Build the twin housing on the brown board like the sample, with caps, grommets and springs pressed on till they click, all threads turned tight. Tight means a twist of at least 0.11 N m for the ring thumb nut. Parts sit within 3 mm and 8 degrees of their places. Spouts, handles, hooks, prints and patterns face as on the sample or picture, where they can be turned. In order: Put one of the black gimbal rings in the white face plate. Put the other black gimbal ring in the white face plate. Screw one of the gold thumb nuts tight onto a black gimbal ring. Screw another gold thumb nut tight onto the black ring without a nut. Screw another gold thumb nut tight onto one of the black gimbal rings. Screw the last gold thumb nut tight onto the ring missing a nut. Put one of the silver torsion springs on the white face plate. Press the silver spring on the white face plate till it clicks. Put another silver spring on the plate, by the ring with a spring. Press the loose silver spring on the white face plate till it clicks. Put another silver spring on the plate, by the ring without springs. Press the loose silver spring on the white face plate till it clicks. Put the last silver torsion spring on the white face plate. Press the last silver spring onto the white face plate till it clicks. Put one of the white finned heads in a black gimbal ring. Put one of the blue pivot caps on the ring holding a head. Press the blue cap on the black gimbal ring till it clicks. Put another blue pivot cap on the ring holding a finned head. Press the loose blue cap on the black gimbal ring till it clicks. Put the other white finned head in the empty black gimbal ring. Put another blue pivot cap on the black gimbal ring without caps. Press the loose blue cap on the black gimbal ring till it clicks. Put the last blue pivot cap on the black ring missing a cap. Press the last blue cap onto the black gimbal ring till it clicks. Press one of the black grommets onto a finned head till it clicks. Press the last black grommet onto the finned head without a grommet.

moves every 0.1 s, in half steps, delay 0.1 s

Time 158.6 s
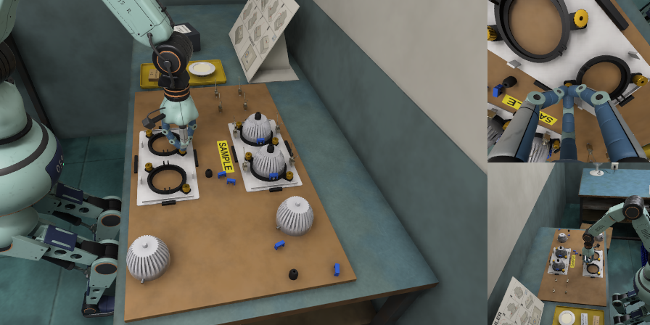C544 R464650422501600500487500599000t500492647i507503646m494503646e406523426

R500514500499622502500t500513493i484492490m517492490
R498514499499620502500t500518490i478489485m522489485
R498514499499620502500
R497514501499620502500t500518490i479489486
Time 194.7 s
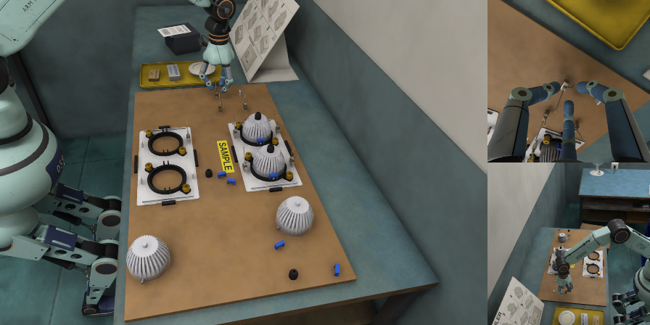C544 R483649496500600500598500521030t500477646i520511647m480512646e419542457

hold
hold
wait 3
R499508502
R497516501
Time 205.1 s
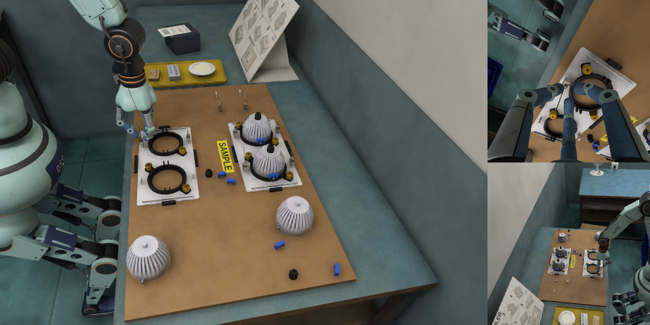C544 R437646428499600500597501522018t500483647i515509647m485509647e387513428

R500500500501502498500t500506500i495497500m505497500
Rt500505500m505497500
Rt500505500i496498500m504497500
R501500498500502500500t500505500i495497500m505497500
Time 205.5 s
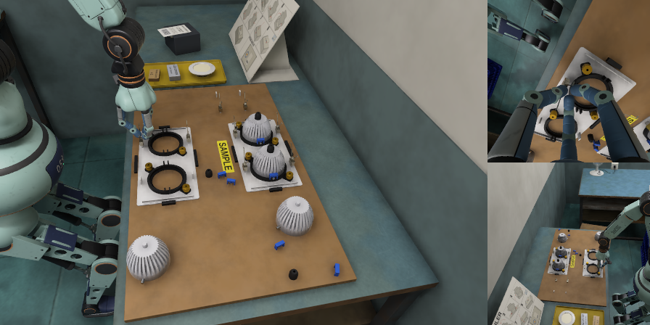C544 R437646428500600500598500521005t500491647i509506647m491505647e387513428

Rt500505500i495497500m505497500
R500502500i495497500
R500504500t500505497i494496496m506496496
R500508500t500506497i493496496m507496496
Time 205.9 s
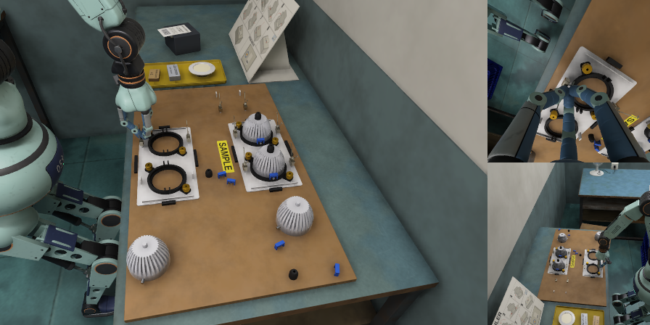C544 R438646428500600500598500521000t500493648i507504648m493504648e387513428

R500514500
R500520500t500508497i491495495m510494495
R502526501t500508497i491494495
R504532500
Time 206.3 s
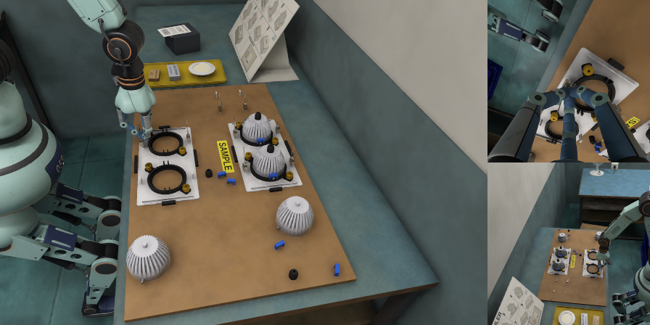C544 R437647427499600500598501521000t500495646i506505648m494505648e388513428

R506536502
R506540502
hold
R509538501
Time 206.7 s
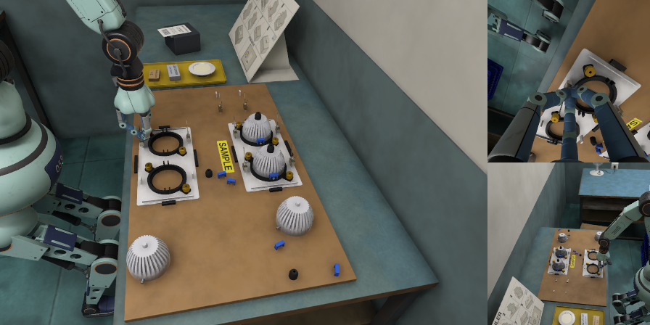C544 R436648427499600500598501521000t500497644i506506648m494506648e389513428

R509524501
R509510501
R506500502
R504490500
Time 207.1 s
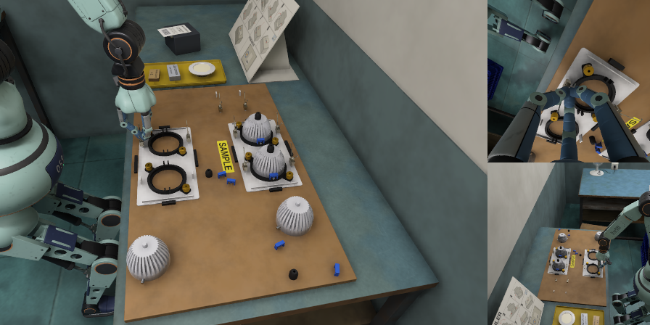C544 R437647428499600500598501521000t500494647i507504648m494505648e388513428

R503482499
R500480500t500507497i492495495m509494495
R500484500t500507496i491494494m509494494
R500490500t500508496i490494494m510493494
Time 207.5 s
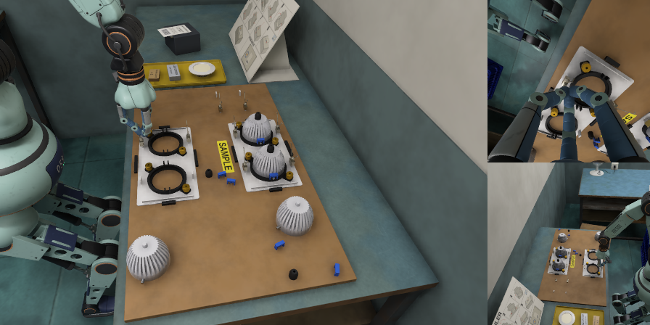C544 R437643428500600500598500521000t500494647i507504648m494504648e385512428

Rt500506497i492495496m508495495
Rt500505498i494496497m506496496
Rt500504498i495496497
Ri495497497m505496497
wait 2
Rm506496496
hold
Ri494496496
hold
Rt500504497
R502488501t500500498i497498497m503498497
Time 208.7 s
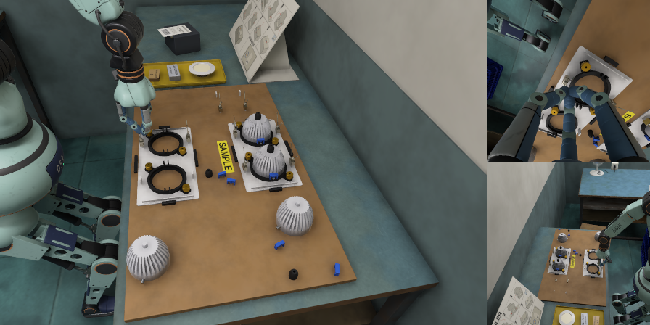C544 R437643428500600500598500521000t500494647i507505648m493505648e384511428

R503472502t500491499i505503499m495503499
R526468519t500484500i512507500m487507500
R557472541t500483500i513508500m486508500
R584484558t500489500m489506500
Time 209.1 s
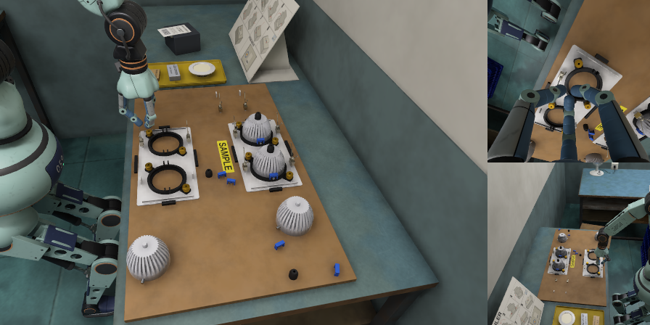C544 R444636432500600500598500521021t500480646i515509647m485510647e384511429

R597496568m495503500
R601500573i502501500
R602500574
R605502573t500501500
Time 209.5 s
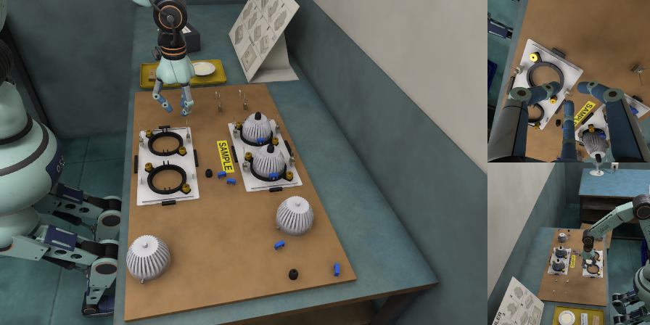C544 R465635448499600500598501521032t500476646i520512647m480512647e399519434

R605502573i500499500m500499500
R604502575
R602500574
R602504571
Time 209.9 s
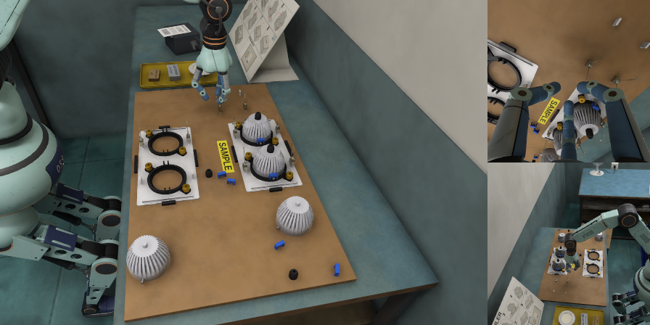C544 R488635464499600500598501521031t500477646i520512647m480512647e415532442

R602508571
R584532558
R558560539
R532566520
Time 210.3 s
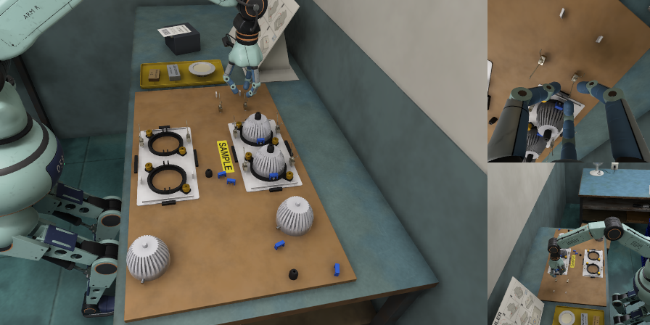C544 R504640476499600500598501521030t500477646i520512647m480512647e426547448

R512552507
R502528501
R499510497
hold
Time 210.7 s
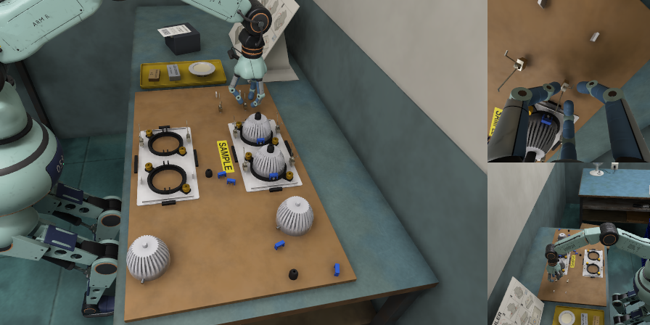C544 R507649478499600500598501521030t500477646i520512647m480512647e431556450

hold
R500500500
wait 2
R500508500
R499516502498498499500
R499520502
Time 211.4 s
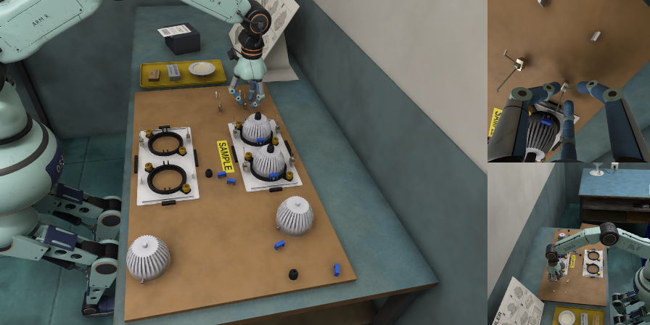C544 R507650478500600500598500521030t500477646i520512647m480512647e431556450

R500516500500500500500
R498510499
hold
hold
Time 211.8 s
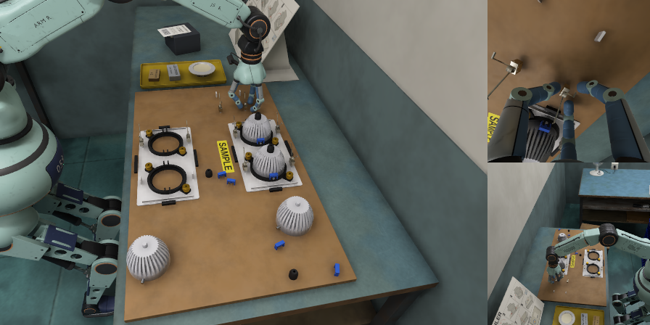C544 R507654478500600500598500521030t500477646i520512647m480512647e432557451

hold
Rt500504501i496497500m505497500
hold
Rt500504500i495497500m505497500
Rt500506500i495498500m505497500
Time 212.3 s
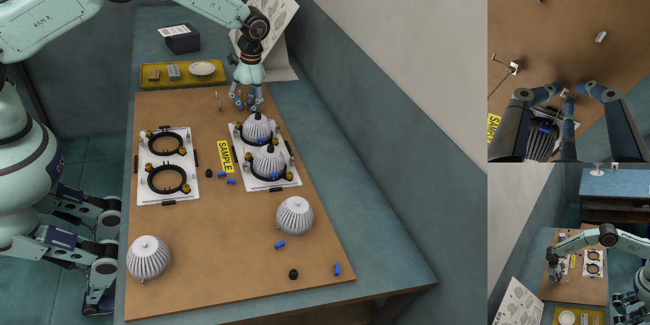C544 R507654478500600500598500521025t500480647i518510647m483510647e432557451

Rt500506500i495498500m505497500
Rt500501500i495497500m505497500
Rt500499499i495497499m505497499
Ri495497500m505497500
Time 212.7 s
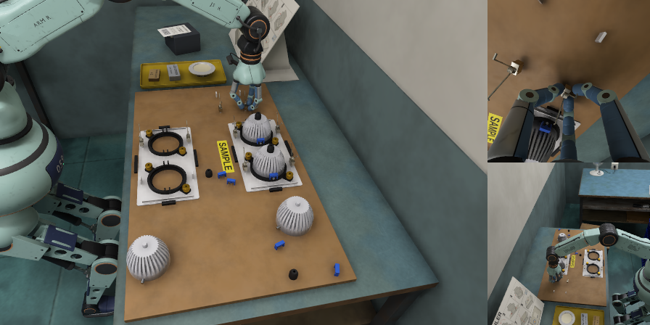C544 R507653478500600500598500521014t500483648i513507647m488507647e432557451

Ri495497500m505497500
Rm500500499
Ri495497500
Rt500504499i497498498m505497498
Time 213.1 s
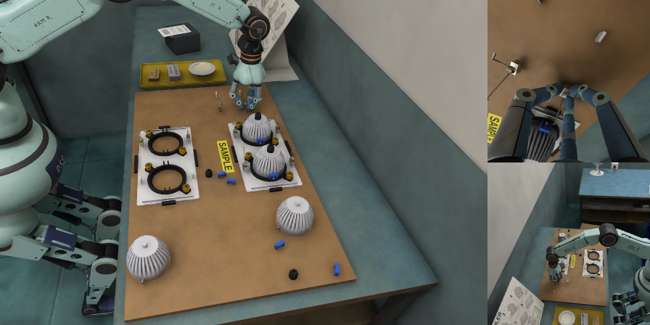C544 R507654478500600500598500521009t500481647i508505647m492505647e432557451

Rt500505498i496497497m506496498
Ri498497497
Ri497497497
hold
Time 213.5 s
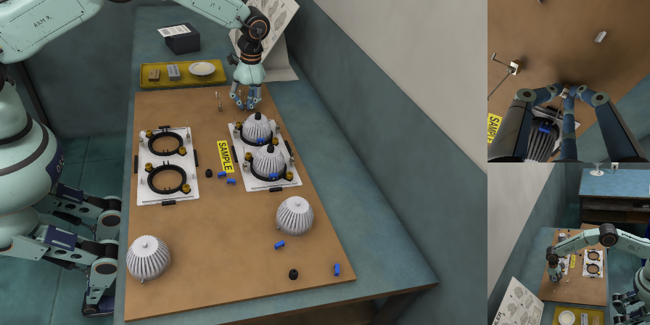C544 R507654478500600500598500521007t500482647i507504647m493504647e432557451

hold
hold
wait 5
R500496500
R502492501m503496498
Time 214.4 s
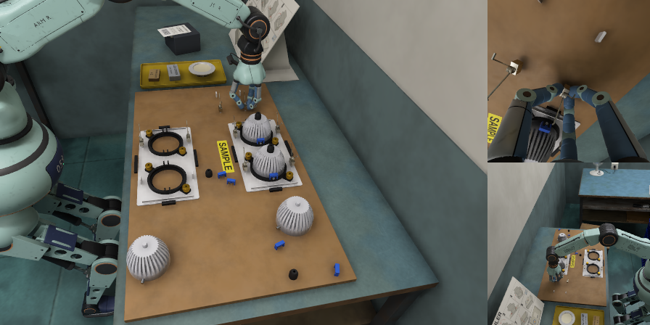C544 R507654478500600500598500521007t500482647i507504646m493504647e432557451

R500486500
R500480500
R500472500
R501462498
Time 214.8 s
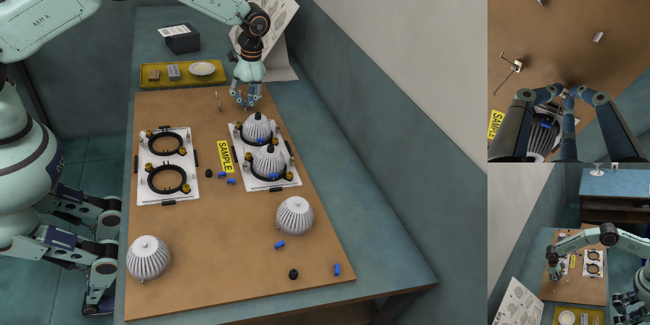C544 R507651478500600500598500521007t500482647i507504646m493504647e431555450

R496438491
R490422475
R473444438
R459478403
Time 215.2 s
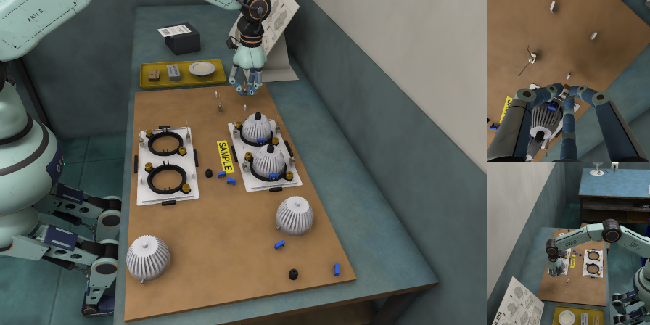C544 R505636474500600500598500521007t500482647i507504646m493504647e426545446

R454502386
R452512385
R453516388
R453518388
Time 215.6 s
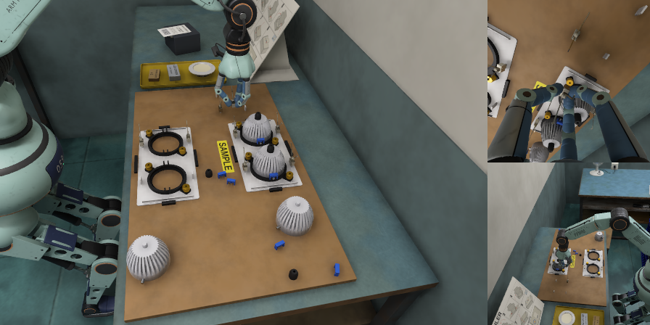C544 R496637452500600500598500521007t500482647i507504646m493504647e420536437

R452518385500502500500
R453516388
R451518386
R453518390
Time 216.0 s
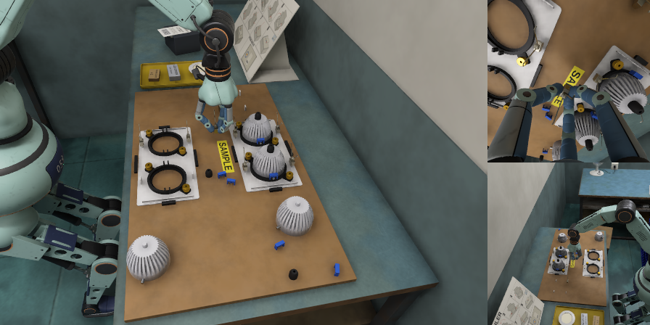C544 R486641427501600501598499520007t500482647i507504646m493504647e414529427

R456518397
R462518410
R475522442
R490526470
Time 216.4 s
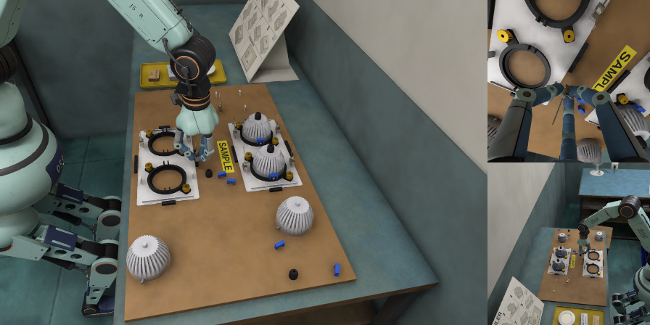C544 R477645404501600501598499520007t500482647i507504646m493504647e411526419

R496516491
hold
R500500500
hold
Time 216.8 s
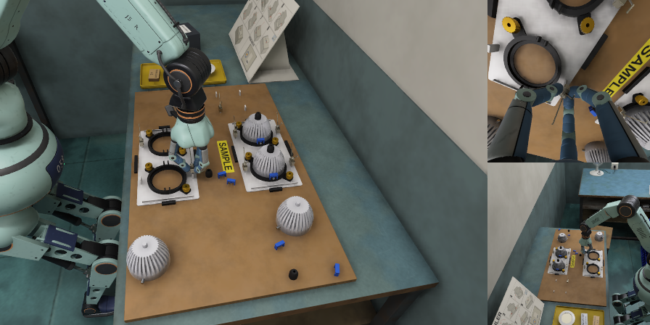C544 R475648400500600500598500520007t500482647i507504646m493504647e412528417

hold
hold
hold
R502502501497500501500
R502504501494500501500
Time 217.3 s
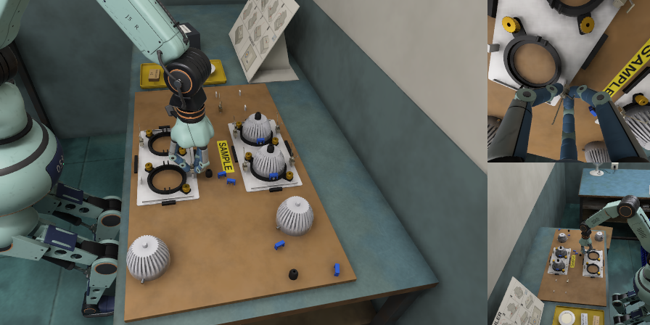C544 R475648400500600500598500520007t500482647i507504646m493504647e412528417

R499504502
R500506500497500501500
R500508500
R500508500
